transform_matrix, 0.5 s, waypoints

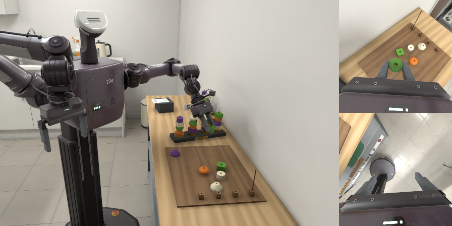R 332 -294 318, 0 0 -100, 0 -100 0, 110. L 483 338 182, 57 -2 -82, -3 -100 0, 35. Base. Camera 993 -640 702, -57 73 -38, 78 62 3
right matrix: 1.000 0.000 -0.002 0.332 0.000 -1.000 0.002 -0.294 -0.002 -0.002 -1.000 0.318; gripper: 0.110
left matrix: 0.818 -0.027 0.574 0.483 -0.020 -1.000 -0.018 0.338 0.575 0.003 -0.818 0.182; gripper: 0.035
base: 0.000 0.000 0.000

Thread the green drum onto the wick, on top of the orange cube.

right matrix: 1.000 0.000 -0.001 0.331 0.000 -1.000 0.002 -0.294 -0.001 -0.002 -1.000 0.318
left matrix: 0.789 0.267 0.553 0.444 0.219 -0.964 0.152 0.457 0.574 0.001 -0.819 0.219; gripper: 0.000
